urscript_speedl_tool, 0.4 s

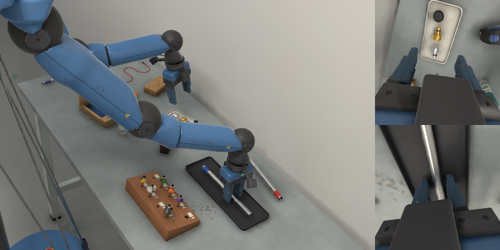R 214 1123 1095, 0 100 0, 83 0 56, 32. L 36 1004 1465, 18 98 5, -62 15 -77, 70. Base. Camera 1945, 4 61 79, 100 -6 0

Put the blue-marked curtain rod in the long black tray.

speedl(in_tool([-0.001, 0.001, -0.175, 0.00, 0.00, 0.00]), a=5) # right
rq_move(65) # right
speedl(in_tool([0.000, 0.000, 0.000, 0.00, 0.00, 0.00]), a=5) # left
rq_move(66) # left
set_base([0.000, 0.000, 0.000])
